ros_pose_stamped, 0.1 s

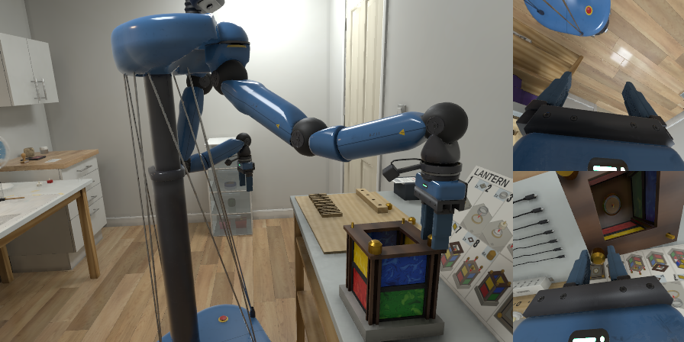R 290 -825 208, 0 0 -100, 37 93 0, 33. L 271 244 41, 0 0 -100, 0 100 0, 94. Base. Camera -248 -1283 512, 34 91 -24, 93 -36 -5
right_pose: {position: {x: 0.2897, y: -0.8248, z: 0.2076}, orientation: {x: -0.190, y: -0.982, z: 0.001, w: 0.000}}
right_gripper: {position: 0.0332}
left_pose: {position: {x: 0.2710, y: 0.2440, z: 0.0407}, orientation: {x: 0.002, y: 1.000, z: 0.000, w: 0.000}}
left_gripper: {position: 0.0940}
base: {forward: 0.0000, left: 0.0000, turn_left: 0.000}

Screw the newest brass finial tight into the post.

right_pose: {position: {x: 0.2894, y: -0.8251, z: 0.2082}, orientation: {x: 0.040, y: -0.999, z: 0.001, w: 0.000}}
left_pose: {position: {x: 0.2710, y: 0.2441, z: 0.0407}, orientation: {x: 0.002, y: 1.000, z: 0.000, w: 0.001}}
base: {forward: 0.0001, left: 0.0000, turn_left: 0.000}
